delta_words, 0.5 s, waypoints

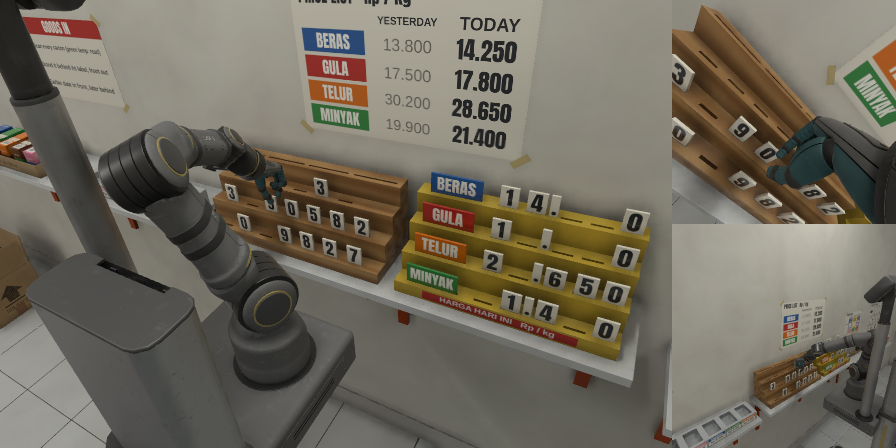R -194 572 941, 4 100 5, 57 -7 82, 6, tips 13 26 105, 13 53 106, 6 36 62. Base. Camera 1585, -5 57 82, 100 9 0

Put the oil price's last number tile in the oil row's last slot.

R left 103 down 42 away 43 tipaway 0 close 1t500500500i500501500m500500500 B500500500
